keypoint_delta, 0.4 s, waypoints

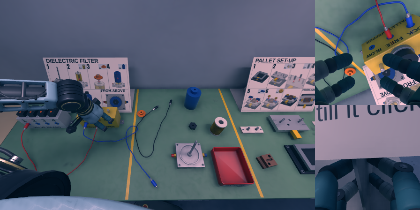R 735 354 -229, 98 2 -21, -19 52 -83, 0, tips 19 -8 130, 19 4 131, -19 7 131, -19 -5 131. L -238 498 312, -1 97 25, -85 -14 51, 36, tips 19 26 110, 19 -26 110, -19 -25 110, -19 26 110. Base. Camera 664, 0 78 62, 100 0 0

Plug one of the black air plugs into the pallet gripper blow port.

R504503502500498500500498500t501524486i500476485m500467477r500530478 L505500503494499500502501496t500500500i500500500m500500500r500501500 B566418466
